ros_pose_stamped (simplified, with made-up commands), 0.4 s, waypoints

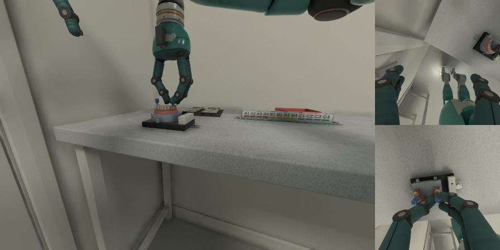R 501 -4 72, 0 1 -100, -50 -87 -1, 5, tips 0 -13 146, 12 9 147, -12 9 146. L 452 231 193, 0 0 -100, 0 -100 0, 126, tips 0 75 145, 12 -74 147, -12 -74 147. Base. Camera 186 -10 81, 96 -10 -24, -11 -99 0
right_pose: {position: {x: 0.5013, y: -0.0044, z: 0.0720}, orientation: {x: -0.966, y: 0.258, z: 0.001, w: 0.006}}
right_gripper: {position: 0.0050}
right_thumb: {thumb_x: 0.0000, thumb_y: -0.0129, thumb_z: 0.1458}
right_index: {index_x: 0.0115, index_y: 0.0092, index_z: 0.1471}
right_middle: {middle_x: -0.0115, middle_y: 0.0093, middle_z: 0.1465}
left_pose: {position: {x: 0.4516, y: 0.2307, z: 0.1926}, orientation: {x: -1.000, y: 0.001, z: 0.000, w: 0.001}}
left_gripper: {position: 0.1261}
left_thumb: {thumb_x: 0.0000, thumb_y: 0.0751, thumb_z: 0.1455}
left_index: {index_x: 0.0115, index_y: -0.0741, index_z: 0.1465}
left_middle: {middle_x: -0.0115, middle_y: -0.0741, middle_z: 0.1465}
base: {forward: 0.0000, left: 0.0000, turn_left: 0.000}

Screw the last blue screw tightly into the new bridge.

right_pose: {position: {x: 0.5022, y: -0.0042, z: 0.0717}, orientation: {x: -0.932, y: 0.362, z: 0.000, w: 0.006}}
right_gripper: {position: 0.0000}
right_thumb: {thumb_x: 0.0000, thumb_y: -0.0059, thumb_z: 0.1430}
right_index: {index_x: 0.0115, index_y: 0.0032, index_z: 0.1447}
right_middle: {middle_x: -0.0115, middle_y: 0.0040, middle_z: 0.1444}
left_pose: {position: {x: 0.4516, y: 0.2306, z: 0.1924}, orientation: {x: -1.000, y: 0.001, z: 0.000, w: 0.001}}
base: {forward: -0.0002, left: 0.0002, turn_left: 0.000}
